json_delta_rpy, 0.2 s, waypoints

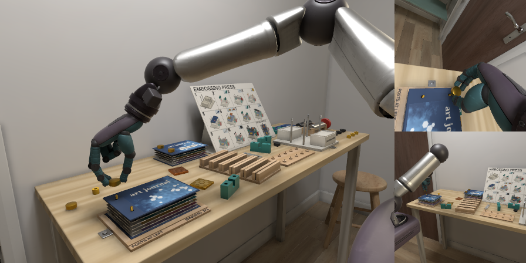R 568 216 98, 0 0 -100, 53 85 0, 18, tips 15 31 124, 24 65 126, 6 62 125, -10 43 56, -22 41 51. Base. Camera 83 433 298, 71 -67 -21, -69 -72 -3

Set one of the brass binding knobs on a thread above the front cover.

{"arm": {"position": {"x": 2.2, "y": -1.3, "z": -15.7}, "grip": 0.03, "thumb": {"thumb_x": 0.9, "thumb_y": 9.7, "thumb_z": -2.7}, "index": {"index_x": -0.8, "index_y": -4.3, "index_z": -1.2}, "middle": {"middle_x": -0.2, "middle_y": -4.8, "middle_z": -1.8}, "ring": {"ring_x": -0.1, "ring_y": 0.2, "ring_z": 0.0}, "little": {"little_x": 0.3, "little_y": 0.0, "little_z": 0.1}}}
